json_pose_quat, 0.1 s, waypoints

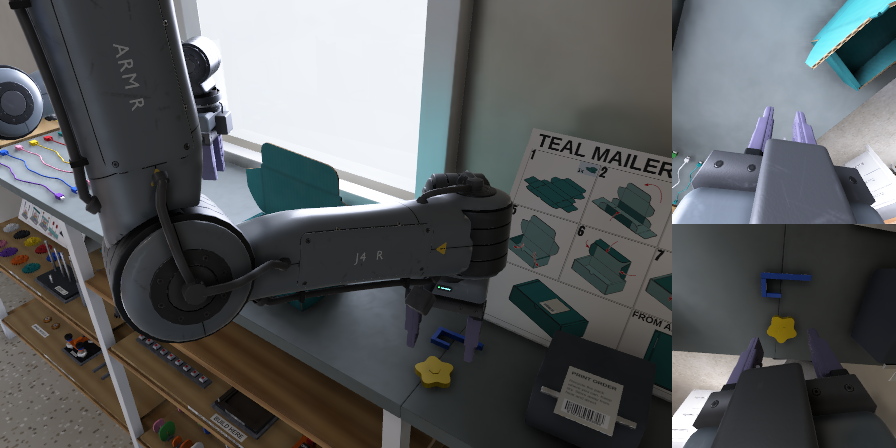R 337 -365 62, 0 0 -100, 30 -95 0, 65. L 421 187 127, 0 0 -100, -88 -48 0, 30. Base. Camera -153 -593 565, 66 54 -52, 63 -78 -2
{"right": {"position": [0.337, -0.365, 0.062], "rotation": [0.001, -0.988, -0.152, -0.001], "gripper": 0.065}, "left": {"position": [0.421, 0.187, 0.127], "rotation": [0.001, 0.860, -0.511, 0.002], "gripper": 0.030}, "base": [0.000, 0.000, 0.000]}

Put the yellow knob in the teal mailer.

{"right": {"position": [0.338, -0.365, 0.062], "rotation": [-0.001, -0.989, -0.146, -0.001]}, "left": {"position": [0.426, 0.185, 0.129], "rotation": [0.000, 0.837, -0.547, -0.001]}}
